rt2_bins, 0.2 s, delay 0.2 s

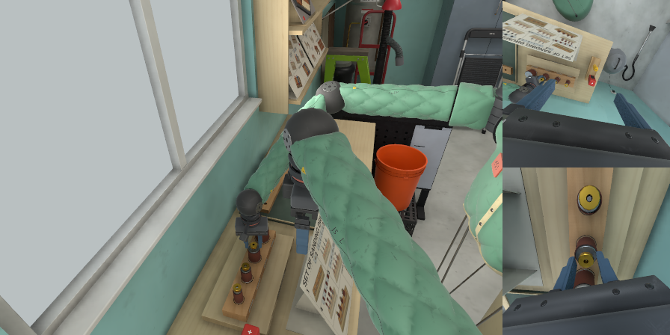R 829 41 149, 0 -1 -100, 98 22 0, 37. L 619 319 583, 0 0 -100, 0 100 0, 110. Base. Camera 581 770 1058, 25 -77 -59, -96 -26 -6

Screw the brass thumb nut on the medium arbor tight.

0 128 128 128 128 128 210 168 128 128 128 128 128 128 0 128 128 128
